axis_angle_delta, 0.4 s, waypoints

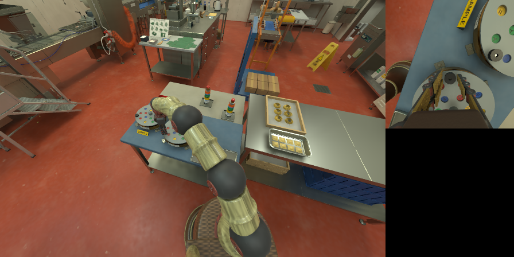R 677 402 948, 1 0 -100, 99 13 1, 40. Camera 56 196 1764, 61 -2 -79, -2 -100 0

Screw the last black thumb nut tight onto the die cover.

position: 0.0 0.0 0.1; rotation: -0.01 0.00 1.00 48.5; gripper: 2.0
